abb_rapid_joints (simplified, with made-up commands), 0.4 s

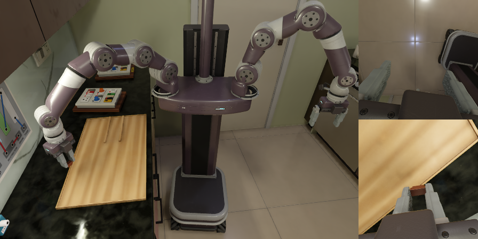R joints 45 47 19 64 0 50 -112, 415 -549 92, -1 0 -100, 92 -38 0, 26. L joints 70 13 33 99 0 35 -70, 181 525 138, 0 0 -100, 0 -100 0, 94. Torso joints 761. Base. Camera 1007 -50 770, -79 -6 -61, -6 100 -2
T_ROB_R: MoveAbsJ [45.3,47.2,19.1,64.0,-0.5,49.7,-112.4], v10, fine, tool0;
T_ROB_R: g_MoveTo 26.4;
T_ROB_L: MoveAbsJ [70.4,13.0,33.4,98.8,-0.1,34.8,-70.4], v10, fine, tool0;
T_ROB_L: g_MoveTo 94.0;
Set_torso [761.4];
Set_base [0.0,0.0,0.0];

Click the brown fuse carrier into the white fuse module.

T_ROB_R: MoveAbsJ [54.0,33.2,25.7,79.0,-0.3,42.5,-114.9], v300, fine, tool0;
T_ROB_R: g_MoveTo 0.2;
Set_base [-0.2,0.0,0.0];
